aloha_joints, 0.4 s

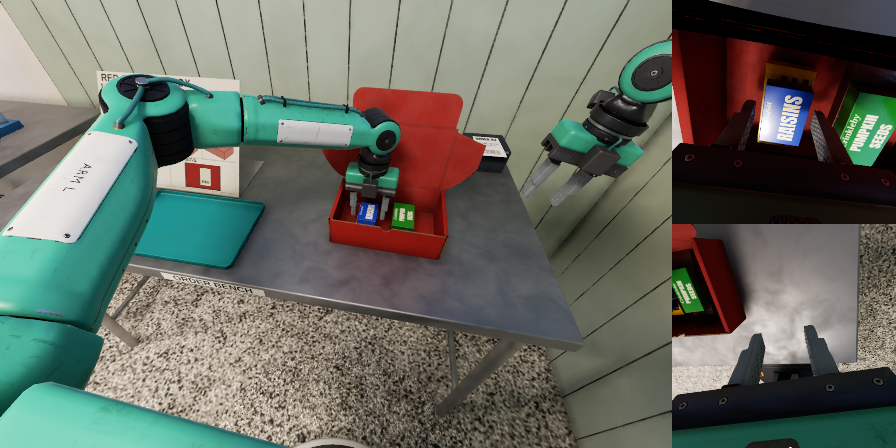R joints 114 51 -104 96 113 -84 43, 607 -268 184, 1 21 -98, -1 -98 -21, 43. L joints 101 17 -108 80 103 -77 59, 656 45 41, 0 1 -100, -2 -100 -1, 60. Torso joints 485. Base. Head 12 44. Camera 136 16 499, 70 15 -70, 21 -98 0
[1.755, 0.295, -1.889, 1.393, 1.791, -1.350, 1.026, 0.55, 1.981, 0.893, -1.818, 1.671, 1.973, -1.463, 0.759, 0.39, 0.485, 0.000, 0.000, 0.000, 0.208, 0.768]

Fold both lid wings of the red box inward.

[1.803, 0.312, -1.856, 1.401, 1.820, -1.402, 1.000, 0.55, 1.918, 0.907, -1.735, 1.634, 1.968, -1.374, 0.431, 0.39, 0.485, 0.000, 0.000, 0.000, 0.209, 0.767]
